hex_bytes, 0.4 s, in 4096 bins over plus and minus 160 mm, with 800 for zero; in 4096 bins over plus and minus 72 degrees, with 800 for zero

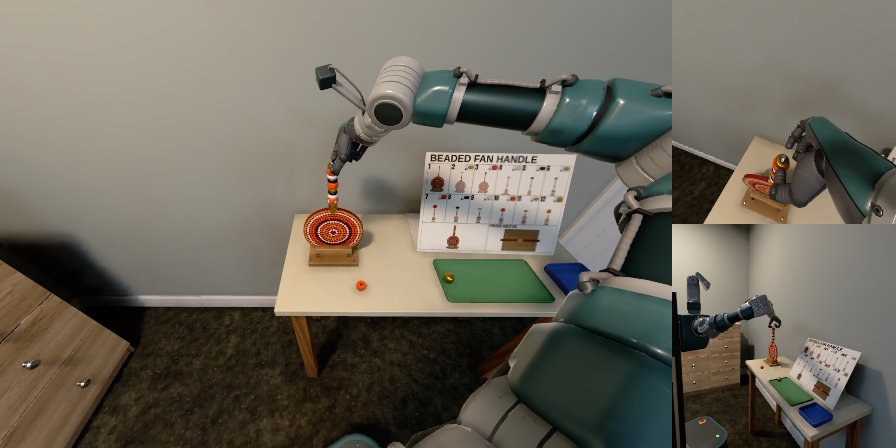R -9 253 474, -43 90 0, 2 0 100, 19, tips 17 23 107, 17 70 108, 7 44 74, -10 40 66, -22 39 60. Base. Head -25 42. Camera 554, 0 67 74, 100 0 0

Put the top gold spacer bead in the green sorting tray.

7FB7F87FB7FE801807E017FA8368008027C1800800800800800800800800800800800800800800800
